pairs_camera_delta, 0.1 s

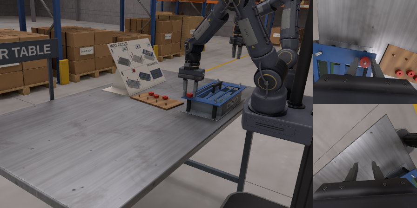R 496 -297 1834, -5 94 33, 39 32 -86, 39. L 156 -49 1377, -5 94 33, -89 -19 41, 36. Base. Camera 491, 5 -94 -33

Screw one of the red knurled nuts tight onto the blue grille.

R: position x=+0 y=+0 z=+0 | L: position x=+0 y=+0 z=+0 grip=+6 | base forward=+0 left=+0 turn_left=+0.0
